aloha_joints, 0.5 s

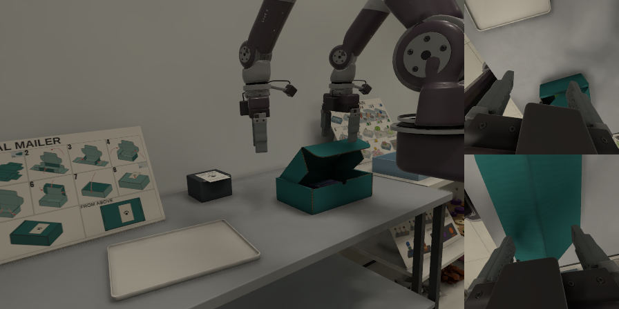R joints -24 27 17 98 -3 34 -63, 446 -28 1001, 7 0 -100, 100 -1 7, 90. L joints 9 26 15 99 0 40 50, 457 251 1012, 0 0 -100, 86 -51 0, 85. Torso joints 761. Base. Camera -204 710 1153, 85 -48 -20, -50 -86 -7
[0.154, 0.457, 0.264, 1.729, 0.002, 0.690, 0.874, 0.90, -0.412, 0.466, 0.303, 1.704, -0.054, 0.600, -1.107, 0.96, 0.761, 0.000, 0.000, 0.000]

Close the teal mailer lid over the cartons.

[0.154, 0.457, 0.264, 1.729, 0.003, 0.690, 0.875, 0.90, -0.418, 0.576, 0.389, 1.692, -0.078, 0.418, -1.061, 1.00, 0.761, 0.000, 0.000, 0.000]
